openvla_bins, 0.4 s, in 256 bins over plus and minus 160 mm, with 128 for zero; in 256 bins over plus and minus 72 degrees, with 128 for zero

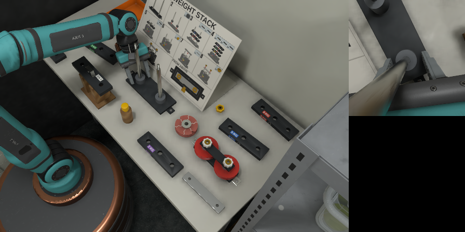R -132 -149 1229, 20 75 63, -89 41 -20, 58. Camera 1001, 0 -52 -85

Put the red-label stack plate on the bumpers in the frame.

128 103 87 128 128 128 135
